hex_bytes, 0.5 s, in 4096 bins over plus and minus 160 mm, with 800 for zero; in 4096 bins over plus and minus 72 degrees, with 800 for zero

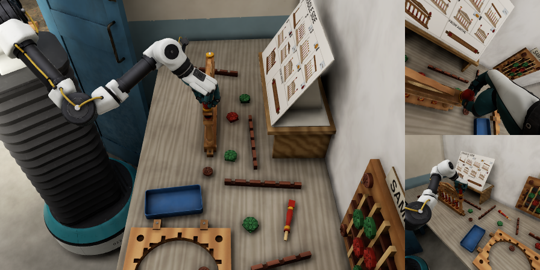R -36 783 878, 0 100 -1, 97 0 -26, 21, tips 23 27 124, 22 66 125, 6 59 124, -10 40 59, -21 40 54. Base. Camera 1024, -5 73 68, 100 6 0

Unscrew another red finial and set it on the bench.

81F80780B7FF7FB300EFC7E57F78057FD7F37FC7F97F27F57F48147DD7FA8117E4800800800
